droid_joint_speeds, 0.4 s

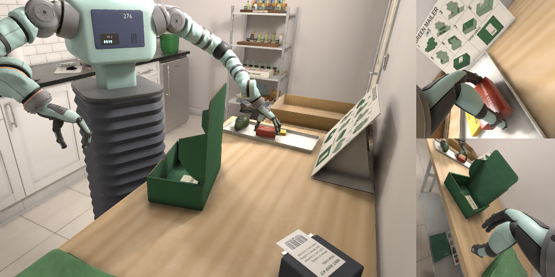R joints 24 65 -27 105 106 -67 -13, 435 -272 205, 3 5 -100, 53 85 6, 40, tips 13 13 104, 18 65 105, 4 66 105. L joints -5 65 -24 95 37 -53 82, 363 514 39, 0 0 -100, -85 -53 0, 81, tips 13 9 104, 18 -90 103, 3 -87 105. Torso joints 421. Base. Camera 1172 -385 528, -74 53 -41, 58 82 2

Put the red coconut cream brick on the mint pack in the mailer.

[0.00, 0.00, 0.00, 0.00, 0.00, 0.00, 0.00, 0.50, 0.000, 0.000, 0.000, 0.000, 0.000, 0.000, 0.000, 0.000, 0.000, -0.02, 0.08, 0.03, 0.08, 0.08, -0.03, 0.00, 0.13, 0.000, 0.000, 0.000, 0.000, 0.000, 0.000, 0.000, 0.000, 0.000, 0.000, 0.000, 0.000, 0.000]
